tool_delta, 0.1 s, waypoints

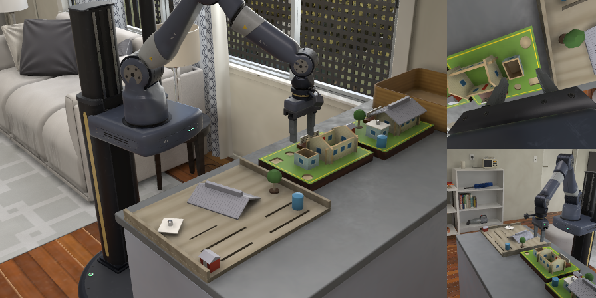R 210 683 1453, 0 100 0, -78 0 -63, 62. Base. Camera 822, -2 44 90, 100 3 0

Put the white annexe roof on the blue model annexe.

R499551493500500499500 B500500500
